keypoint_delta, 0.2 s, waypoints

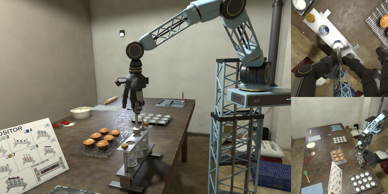R -52 240 894, -2 100 4, -42 -5 91, 7, tips 0 -16 175, 30 95 176, 0 14 178, -30 99 175. Base. Camera 566, -1 20 98, 100 3 0

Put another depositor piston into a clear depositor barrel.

R500512499497500508503501495t500519491i500501499m500468483r500500500 B500500500
